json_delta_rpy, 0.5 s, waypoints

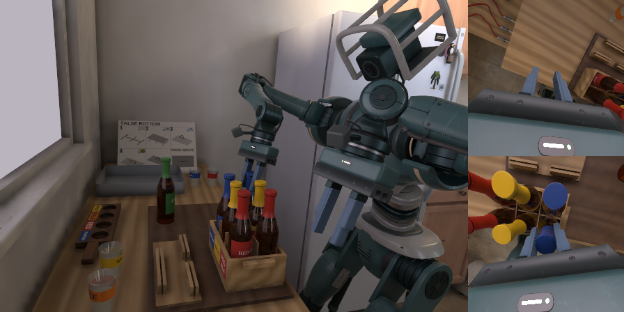R 394 -72 1019, 27 13 -95, 40 -91 -2, 30. L 404 329 1084, 34 5 -94, 20 -98 1, 30. Base. Camera 670 688 1291, -28 -93 -23, -96 27 6

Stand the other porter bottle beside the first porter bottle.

{"right": {"position": {"x": -0.6, "y": -0.3, "z": -3.1}, "rotation": {"roll": 0.0, "pitch": 0.1, "yaw": 0.1}, "grip": 0.37}, "left": {"position": {"x": 0.0, "y": 0.1, "z": 0.1}}, "base": {"forward": 0.0, "left": 0.2, "turn_left": 0.0}}
